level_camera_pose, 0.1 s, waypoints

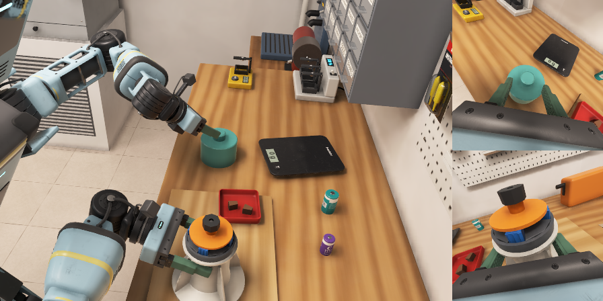R 3 628 490, 95 26 -18, -19 1 -98, 79. L -15 612 890, 62 65 44, 57 0 -82, 60. Base. Camera 729, 3 61 79, 100 -5 0
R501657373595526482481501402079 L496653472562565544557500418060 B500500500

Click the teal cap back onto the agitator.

R501657373595526481480500402070 L501658476562565544556502417060
